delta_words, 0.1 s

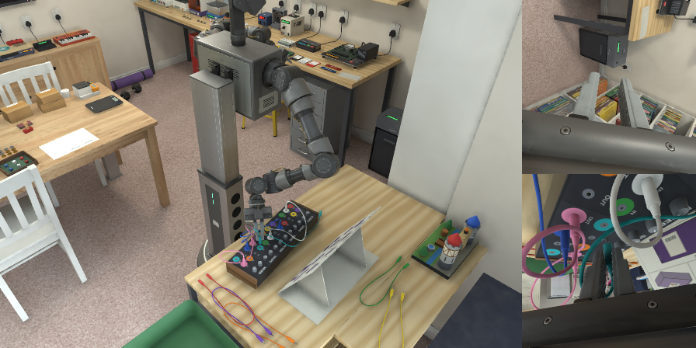R -25 1207 1122, 7 75 -65, 99 2 13, 10. L 142 958 2258, 57 64 51, 57 -76 32, 25. Base. Camera 2115, -1 62 79, 100 2 0

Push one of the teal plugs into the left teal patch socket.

R left 1 down 6 away 2 tipnear 2 close 10 L right 0 tipaway 0 B500500500
